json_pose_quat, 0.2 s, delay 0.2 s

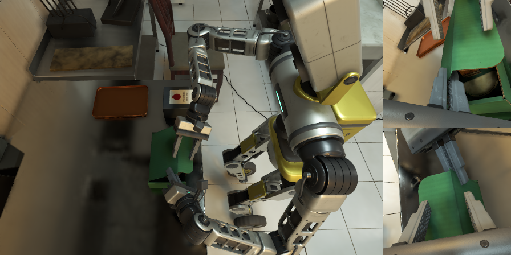R 394 79 150, 33 62 -71, 91 -1 42, 51. L 436 130 123, 36 -87 -34, -61 5 -79, 4. Base. Camera 390 385 846, -3 -51 -86, -100 4 2
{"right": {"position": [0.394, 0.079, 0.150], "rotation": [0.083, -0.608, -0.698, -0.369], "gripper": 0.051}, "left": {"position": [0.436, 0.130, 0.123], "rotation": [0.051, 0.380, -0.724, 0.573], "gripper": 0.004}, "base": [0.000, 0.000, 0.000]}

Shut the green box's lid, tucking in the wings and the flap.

{"right": {"position": [0.407, 0.078, 0.121], "rotation": [0.036, -0.582, -0.703, -0.407]}, "left": {"position": [0.432, 0.130, 0.119], "rotation": [0.027, 0.362, -0.723, 0.588], "gripper": 0.005}}
